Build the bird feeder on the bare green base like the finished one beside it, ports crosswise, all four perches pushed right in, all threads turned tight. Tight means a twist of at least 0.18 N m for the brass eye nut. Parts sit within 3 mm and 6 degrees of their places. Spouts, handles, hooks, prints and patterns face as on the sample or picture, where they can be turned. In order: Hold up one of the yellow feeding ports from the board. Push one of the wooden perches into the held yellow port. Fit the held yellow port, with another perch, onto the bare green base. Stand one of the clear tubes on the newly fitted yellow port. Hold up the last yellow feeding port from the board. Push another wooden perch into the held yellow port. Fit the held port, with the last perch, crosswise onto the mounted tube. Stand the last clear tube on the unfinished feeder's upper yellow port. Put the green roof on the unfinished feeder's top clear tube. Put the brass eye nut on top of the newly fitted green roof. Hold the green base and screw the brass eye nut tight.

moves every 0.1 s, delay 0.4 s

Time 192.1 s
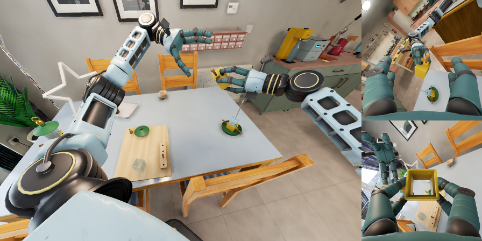C545 R542553354425527561561564547051t519467631i519534631m481534631r481467631e601555246 L515532364580528448445568452112t519566631i519434631m481434631r481566631e439552331 E534545

R507505458491494464500
R507505456492494464500
R507506454492495466500
R508506452493496469500
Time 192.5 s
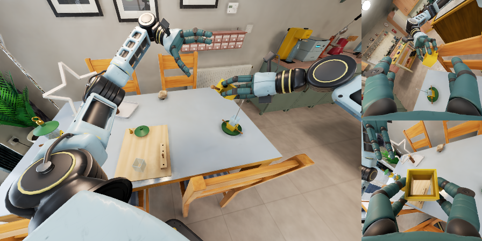C545 R545556340438557553578541547051t519467631i519534631m481534631r481467631e605541240 L515532364580528448445568452112t519566631i519434631m481434631r481566631e440552332 E534545

R508506455494497476500
R507505461496497484500
R505504472
R503502483
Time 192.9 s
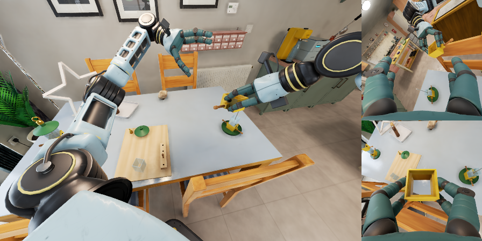C545 R547558326462581544586514549051t519467631i519534631m481534631r481467631e605530236 L515532364580528448445568452112t519566631i519434631m481434631r481566631e440552332 E534545

R502501492499500498500
hold
hold
hold
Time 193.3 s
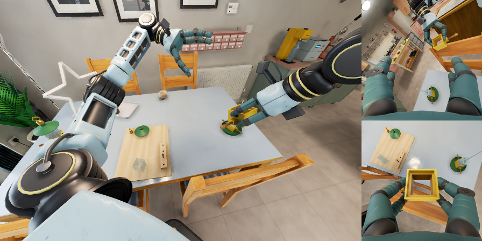C545 R550560315476588540586500551051t519467631i519534631m481534631r481467631e607527231 L515532364580528448445568452112t519566631i519434631m481434631r481566631e440552332 E534545

hold
B500496506
B501489516
B503480528
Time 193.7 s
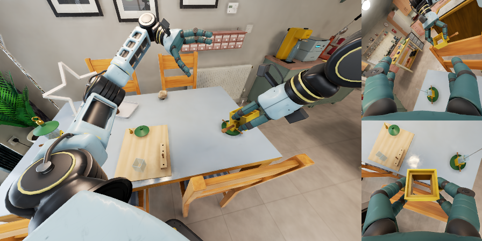C545 R550561314477589539586500551051t519467631i519534631m481534631r481467631e607527231 L515532364580528448445568452112t519566631i519434631m481434631r481566631e440552332 E534545

B504472539
B505465549
B506459557
R500499498 B507455565
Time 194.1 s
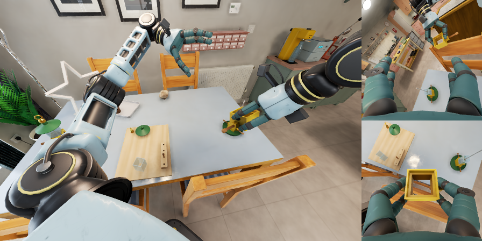C545 R550561314477589539586500551051t519467631i519534631m481534631r481467631e609527231 L515532364580528448445568452112t519566631i519434631m481434631r481566631e440552330 E534545

B508451571
B509448575
B509445578
B509445579
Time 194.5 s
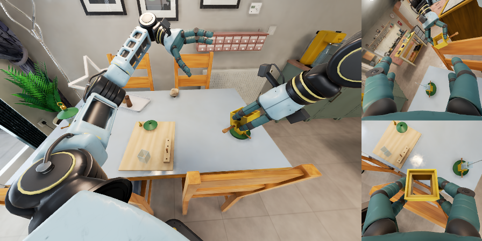C545 R550561314477589539586500551051t519467631i519534631m481534631r481467631e609527233 L515532364580528448445568452112t519566631i519434631m481434631r481566631e439552329 E534545

B509446578
B509448574
B508451570
B507455564
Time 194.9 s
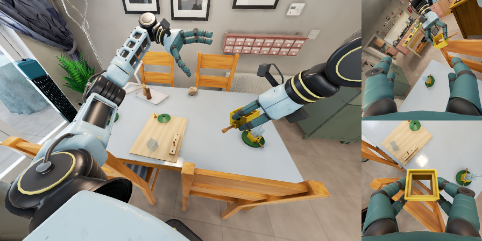C545 R550561314477589539586500551051t519467631i519534631m481534631r481467631e609527233 L515532364580528448445568452112t519566631i519434631m481434631r481566631e439552329 E534545

B506460557
B505466548
B504474538
B502481527
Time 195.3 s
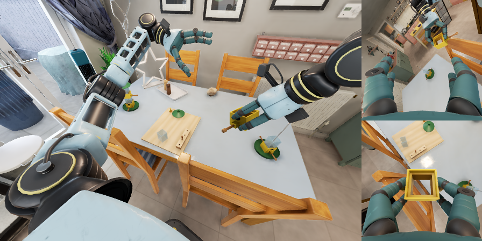C545 R550561314477589539586500551051t519467631i519534631m481534631r481467631e608527233 L515532364580528448445568452112t519566631i519434631m481434631r481566631e439552330 E534545

B501489515
hold
hold
hold
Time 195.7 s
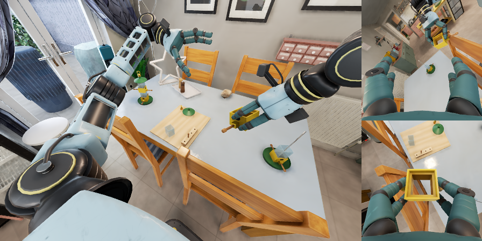C545 R550561314477589539586500551051t519467631i519534631m481534631r481467631e606527232 L515532364580528448445568452112t519566631i519434631m481434631r481566631e439552331 E534545

hold
hold
hold
hold
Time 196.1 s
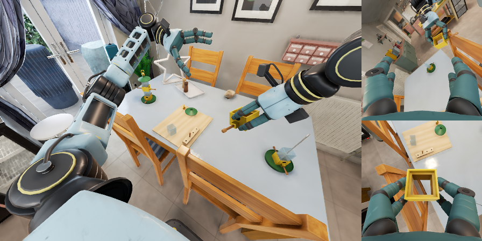C545 R550561314477589539586500551051t519467631i519534631m481534631r481467631e606527231 L515532364580528448445568452112t519566631i519434631m481434631r481566631e440552332 E534545

hold
hold
E496500
E476500
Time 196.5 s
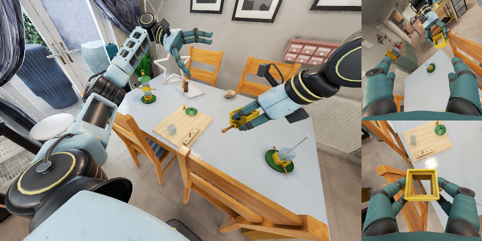C545 R550561314477589539586500551051t519467631i519534631m481534631r481467631e606527231 L515532364580528448445568452112t519566631i519434631m481434631r481566631e440552332 E534545

E445500
E414501
E397501
E401501
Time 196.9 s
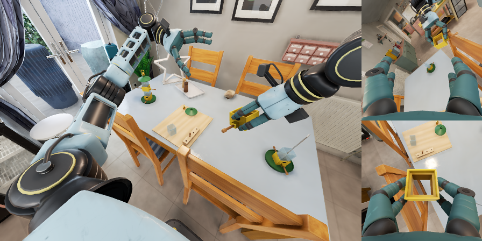C545 R549561315477589539585500552051t519467631i519534631m481534631r481467631e607527232 L514532364581528448445568451112t519566631i519434631m481434631r481566631e439552331 E533545

E426501
hold
hold
hold
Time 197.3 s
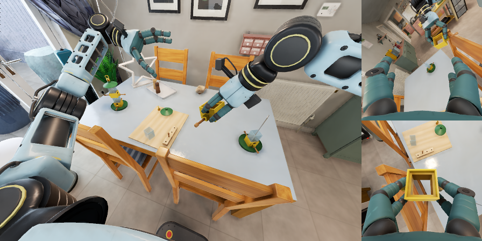C545 R511561327463589527558500581051t519467631i519534631m481534631r481467631e596526274 L459532358595528484469568434112t519566631i519434631m481434631r481566631e403552299 E510545

hold
hold
hold
hold
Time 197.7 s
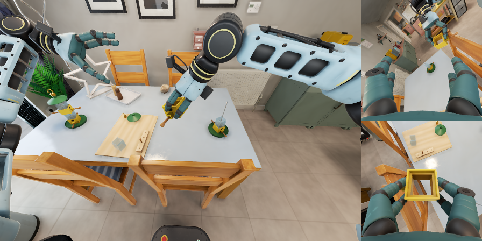C545 R497561327460589521546500589051t519467631i519534631m481534631r481467631e589526287 L441532351596528498479568430112t519566631i519434631m481434631r481566631e394552284 E502545

R501505504501499500500 L501507499t500488500i500512500m500513500r500488500
R500510510503497499500 L500517500499499500500
R499514517508492498500 L499531504497495501500t500489500i500511500m500512500r500489500
R497514521513487496500 L498542508494491502500t500490499i500511499m500511499r500490499
R497511523519482494500 L497549514491485503500t500489500i500511500m500511500r500489500
R498508522522479493500 L496552518487481504500t500489500i500512500m500512500r500489500
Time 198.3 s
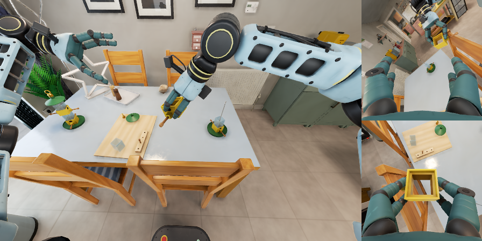C545 R497561328460589521545499589051t519467631i519534631m481534631r481467631e588527288 L441533351596528498479568430104t519559632i519439632m481440632r481561632e394553284 E502545

R499507520524477493500 L496551521484477506500t500488500i500512500m500512500r500489500
R499508519525476493500 L496548522483474506500t500488500i500512500m500512500r500489500e488506484
R500511518526475493500 L497545521482472507500t500488500i500512500m500512500r500489500e488502484
R499514517526475492500 L497542519482471507500t500488500i500512500m500512500r500489500e489501485
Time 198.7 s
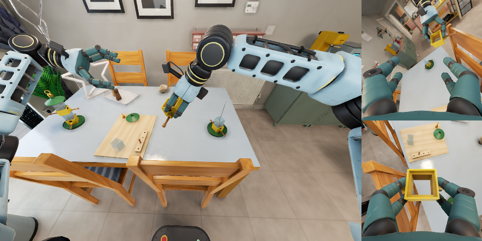C545 R496566335460587528531484594051t519467631i519534631m481534631r481467631e587530289 L440547355595530507486562423077t519546631i519453631m481453631r481548631e390559279 E502545

R499518516526475492500e507510500 L498541516481470507500t500488500i500512500m500512500r500488500
R499522515525476492500 L498540513481470506500t500495500i500512500m500511500r500488500
R500527515525476493500 L498539510481470506500t500494500i500505500m500505500r500492500
R500531516524476493500 L499539507481470506500i500505500m500505500r500494500
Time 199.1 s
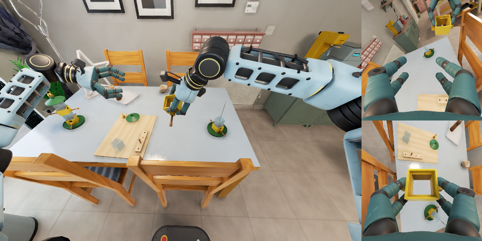C545 R495569343458581540503456590051t519467631i519534631m481534631r481467631e589533290 L438563363588540526506545411049t519531631i519466631m481467631r481535632e386561274 E502545

R500537517524476493500 L499539504481470507500t500497499i500504499m500504499r500496499
R500542518524477493500 L500540500481470507500t500492497i500513496m500513496r500488496
R500547519523477493500e500526504 L500542497481471507500t500499500i500501500m500501500r500498500
R499550519522478493500e496525505 L500544493481471506500t500502501
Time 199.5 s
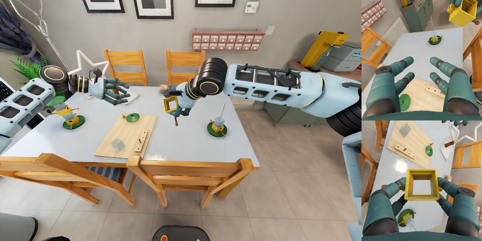C545 R494576349452572550475434571051t519467631i519534631m481534631r481467631e591537290 L437577368573553543534527410028t519522631i519477631m481478631r481524632e383561270 E502545

R499551520519481494500 L500545490481471506500
R499548521516485495500 L500546488481471506500
R499539519511490497500 L500547485482471506500r500501500
R499529515507494498500 L500549483482472506500
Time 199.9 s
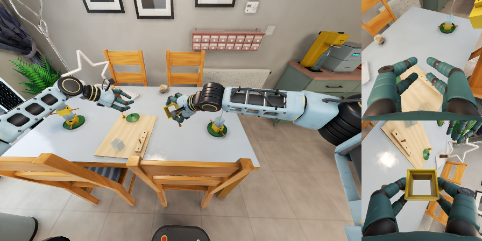C545 R493592356442562554451421538051t519467631i519534631m481534631r481467631e592545291 L436593369550570550564510423019t519518631i519482630m481483630r481518631e383560269 E502545

R500517509 L501552480482473506500e509506512
L501554479483474506500
L501556479484475506500
L501556480485477505500
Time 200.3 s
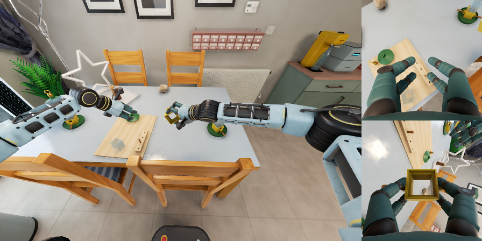C545 R492605362437557554443420519051t519467631i519534631m481534631r481467631e589552293 L435609364529583547584501446024t519520631i519480631m481481631r481520631e384561270 E502545

R501499499 L501555483487480504500
L501552486490484504500
L501544491493489503500
L501534495496494502500
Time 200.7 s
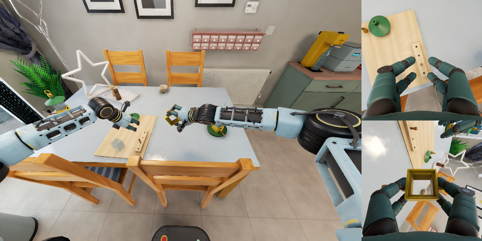C545 R492608364437556554443420517051t519467631i519534631m481534631r481467631e588554293 L435626359513592537595499469024t519520631i519480631m481481631r481520631e387565274 E502545

L501520498
hold
hold
hold
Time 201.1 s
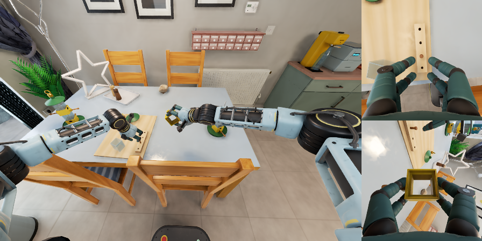C545 R492608364437556554443420518051t519467631i519534631m481534631r481467631e588554293 L435642355504596528599500486024t519520631i519480631m481481631r481520631e391570277 E502545

hold
hold
hold
R500500499 L500499500
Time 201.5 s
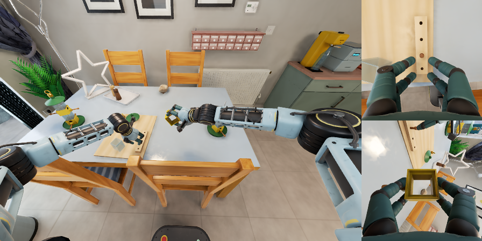C545 R492608364437556554443420518051t519467631i519534631m481534631r481467631e588554293 L435646355503596527599500487024t519520631i519480631m481481631r481520631e392572278 E502545

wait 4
L501505501
L502511502500499500500
L502516503e508504507
L502518503
L501516502
L501513501
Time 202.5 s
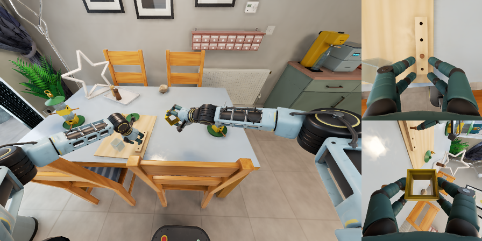C545 R492608364437556554443420518051t519467631i519534631m481534631r481467631e587554293 L435648355503596527599500488024t519520631i519480631m481481631r481520631e393572279 E502545

L501509499
hold
hold
Lt500495500i500505500m500505500r500495500
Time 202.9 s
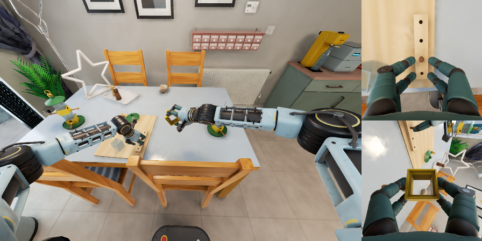C545 R492608364437556554443420518051t519467631i519534631m481534631r481467631e587554293 L435653356503596527599500488024t519520631i519480631m481481631r481520631e395573280 E502545

L500499499
Lt500495500i500505500m500505500r500495500
Lt500495500i500505500m500505500r500495500
Lt500495500i500505500m500505500r500495500
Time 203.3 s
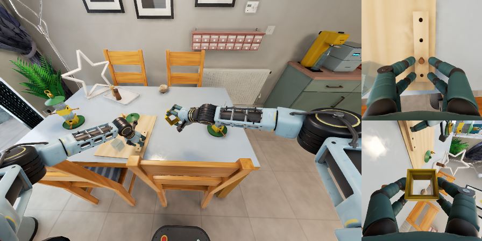C545 R492608364437556554443420518051t519467631i519534631m481534631r481467631e587554293 L435654356503596527599500488024t519520631i519480631m481481631r481520631e396574280 E502545

Lt500495500i500505500m500505500r500495500
Lt500499500i500501500m500505500r500495500
Lm500505500r500495500
Lm500505500r500495500
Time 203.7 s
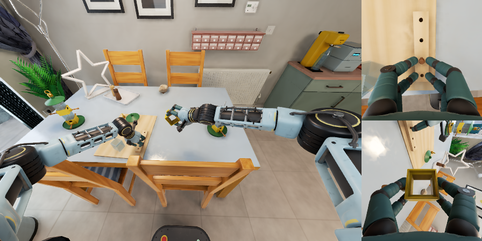C545 R492608364437556554443420518051t519467631i519534631m481534631r481467631e587554293 L435654356503596527599500488011t519513631i519486631m481487631r481514631e395574280 E502545

Lt500497499i500505498m500502499r500498499
Lt500492497i500511496m500508496r500492496
Lt500488495i500517492m500514492r500486492
Lt500487494i500519491m500516491r500484491
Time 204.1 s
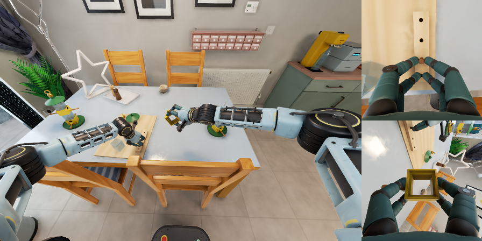C545 R492608364437556554443420518051t519467631i519534631m481534631r481467631e587554293 L435654356503596527599500488009t519512632i519487632m481492631r481508631e395574280 E502545

Li500519491
hold
hold
L501498499
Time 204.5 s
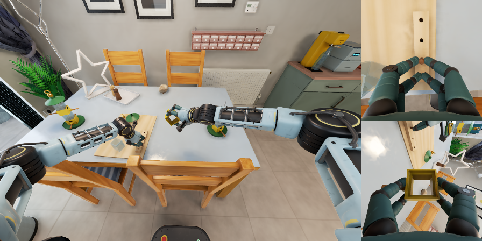C545 R492608364437556554443420518051t519467631i519534631m481534631r481467631e587554293 L435654356503596527599500488006t519510631i519488631m481495630r481506630e395574280 E502545

L501494499
L501488499
L500481499
L500475499
L501468499
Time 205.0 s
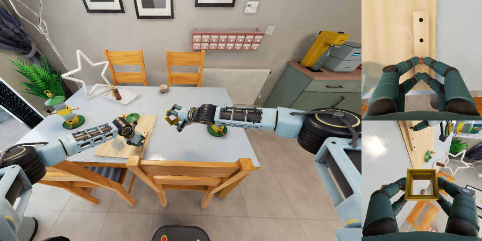C545 R492608364437556554443420518051t519467631i519534631m481534631r481467631e587554293 L435654356503596527599500488005t519510631i519488631m481495630r481506630e395574280 E502545

L501463499
L501466499
L500473499
L500483499
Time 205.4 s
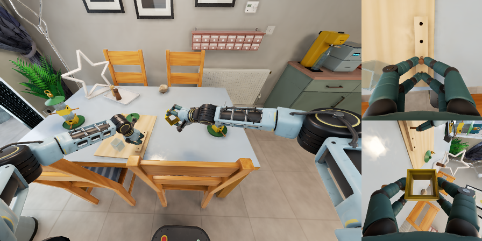C545 R492608364437556554443420518051t519467631i519534631m481534631r481467631e587554293 L435647357503596527599500488005t519510631i519488631m481495630r481506630e394571279 E502545

L501491499
hold
hold
hold
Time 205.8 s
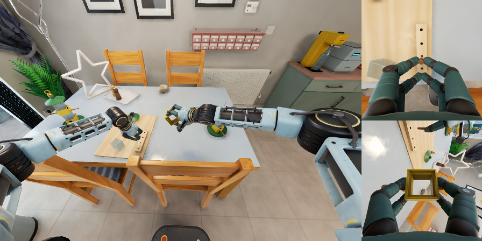C545 R492608364437556554443420518051t519467631i519534631m481534631r481467631e587554293 L435638357503596527599500488005t519510631i519488631m481495630r481506630e392568279 E502545

L501491499
L501482499
L502467500500501499500
L504455500500501497500e496484500
L507443502499502495500e498481503
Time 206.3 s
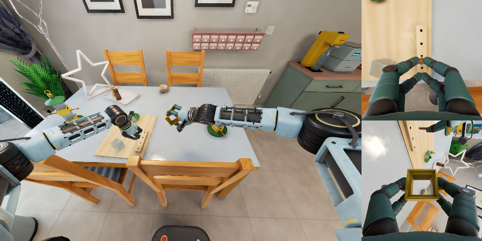C545 R492608364437556554443420518051t519467631i519534631m481534631r481467631e587554293 L435637357503596527599500488005t519510631i519488631m481495630r481506630e392568279 E502545

L510436504498503493500e501480506
L514433507498505490500e503482507
L519433509498506487500e507482511
L524436511497508484500e512486515
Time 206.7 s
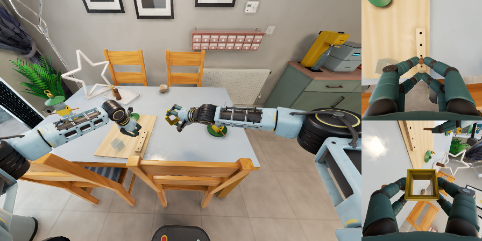C545 R492608364437556554443420518051t519467631i519534631m481534631r481467631e587554293 L436626357505596527599498487005t519510631i519488631m481495630r481506630e390564278 E502545

L527440512497509482500
L530448512497509481500
L532455512497509481500
L534464512497509481500
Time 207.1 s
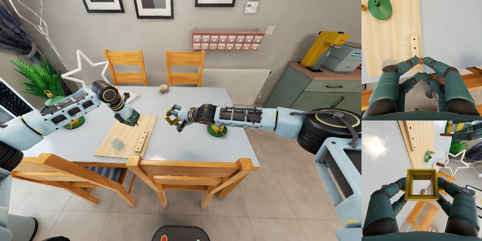C545 R492608364437556554443420518051t519467631i519534631m481534631r481467631e587554293 L440605360517595525598487482005t519510631i519488631m481495630r481506630e392558281 E502545

L534473511497509481500
L535483509498508482500
L535491507498507483500
L534501504498506486500
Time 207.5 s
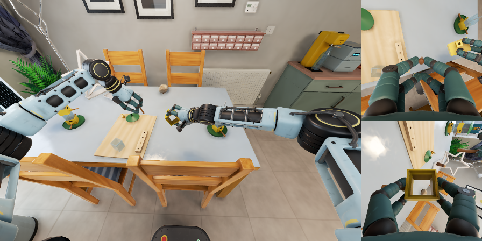C545 R492608364437556554443420518051t519467631i519534631m481534631r481467631e587554293 L450588364539590518590466474005t519510631i519488631m481495630r481506630e398556287 E502545

L532508502499505489500
L527513499499503492500
L521514497
R500499498 L513511497
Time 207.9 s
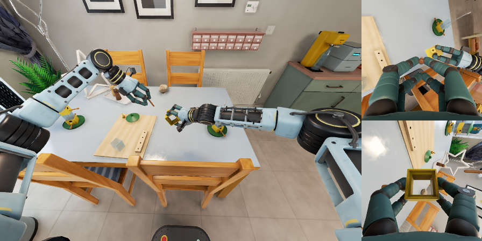C545 R492608364437556554443420518051t519467631i519534631m481534631r481467631e587554293 L462582367558581511579448467005t519510631i519488631m481495630r481506630e404557292 E502545

hold
L502502498
hold
hold
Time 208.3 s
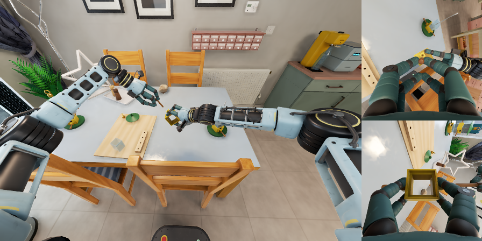C545 R492608364437556554443420518051t519467631i519534631m481534631r481467631e587554293 L471586367565576507573441465005t519510631i519488631m481495630r481506630e407561293 E502545

hold
hold
hold
hold
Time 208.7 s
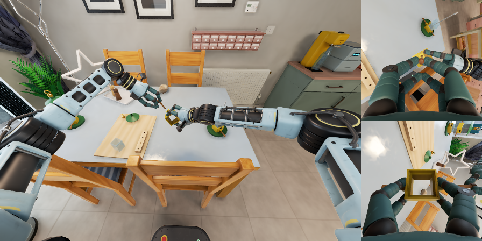C545 R492608364437556554443420518051t519467631i519534631m481534631r481467631e587554293 L471587367565576508573441465005t519510631i519488631m481495630r481506630e407561293 E502545

L500500498
hold
hold
L501499498
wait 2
L502500499501500501500t500488495i500522489m500517491r500483491
L504501499501500502500t500487494m500517490
L506503499r500482490
L507504499501500502500
L506505498
L506505497
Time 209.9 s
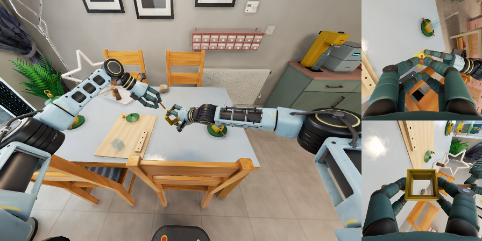C545 R492608364437556554443420518051t519467631i519534631m481534631r481467631e587554293 L472588367564576508573442465005t519510631i519488631m481495630r481506630e407561293 E502545

L505505497e502500501
L505506497e502498502
L505506497e502501501
L505506497e503502502
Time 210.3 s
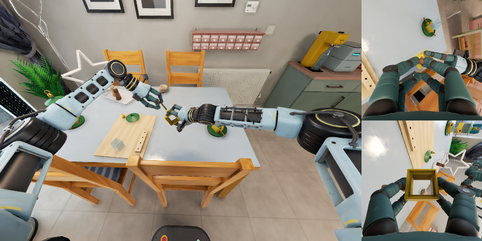C545 R492608364437556554443420518051t519467631i519534631m481534631r481467631e587554293 L474589367563577509574443465005t519510631i519488631m481495630r481506630e408562293 E502545

L505506497
L505506497
L506507496
L506507496
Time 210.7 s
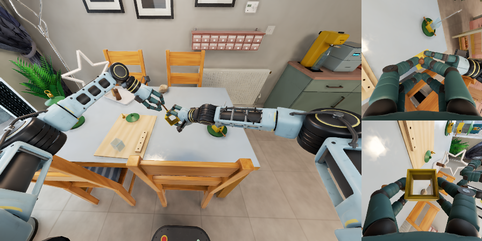C545 R492608364437556554443420518051t519467631i519534631m481533631r481467631e587554293 L475592367563577509574443465005t519510631i519489631m481495630r481506630e408562293 E502545

L507508496
L506507496
L505506497
hold
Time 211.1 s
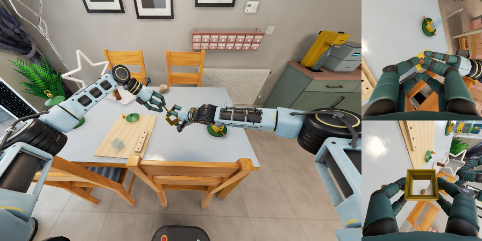C545 R492608364437557554443420518051t519466631i519533630m481533631r481466631e587554293 L476593366563577509574443465005t519510631i519489631m481495630r481506630e408563293 E502545

Ri501467489m501468490r501534489
hold
hold
L501500498
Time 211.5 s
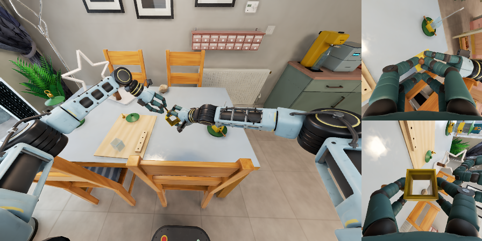C545 R492609364438557554443420518051t519466631i519532630m481532630r481465631e587554293 L477595366563577509574443465005t519510630i519489631m481495630r481506630e408563293 E502545

L500498498
L498496499
L497495499t500490496i500517492m500513493r500487493
Lt500497499i500506498m500505498r500495498
L499497499t500501500i500499500m500499500r500501500
Lt500503500i500497500m500497500r500503500
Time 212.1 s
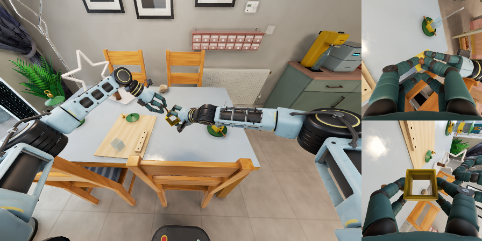C545 R492608364438557554443420518051t519465631i519532630m481532631r481465631e587554293 L477594366563577509574443465005t519510631i519489631m481495630r481506630e408563293 E502545

Lt500504500i500495500m500495500r500505500
Lt500509499i500491499m500489500r500511500
Lt500507500i500494500m500489501
Lt500504500i500497500r500508501
